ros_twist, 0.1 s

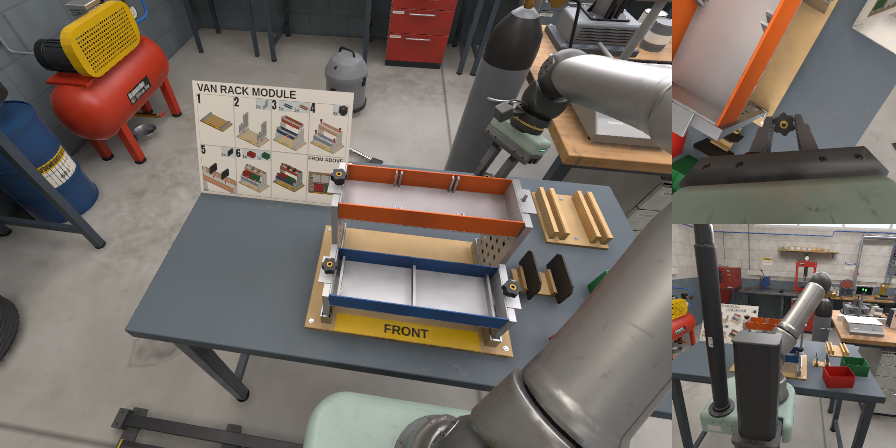R 572 -89 191, -18 27 -95, 82 57 0, 30. Base. Camera 8 161 682, 62 9 -78, 14 -99 0

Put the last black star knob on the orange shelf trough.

twist: {linear: {x: -0.062, y: -0.020, z: 0.231}, angular: {x: 0.03, y: -0.02, z: 0.24}}
gripper: {position: 0.000}
cmd_vel: {linear: {x: 0.000, y: 0.000}, angular: {z: 0.00}}
